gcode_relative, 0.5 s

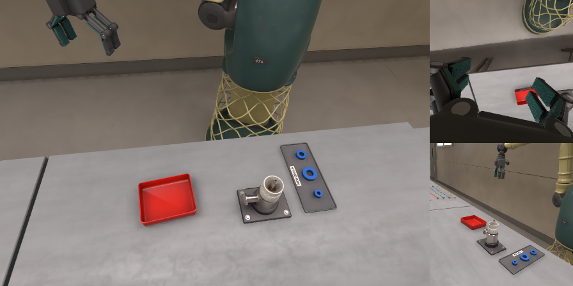R 612 -405 1163, 0 0 -100, 0 100 0, 112. Base. Camera 1049 22 1498, -57 -13 -81, -26 96 4

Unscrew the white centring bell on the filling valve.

G91 G1 X0.2 Y-0.4 Z-0.3
M100 (base) 30.0 0.0 0.0
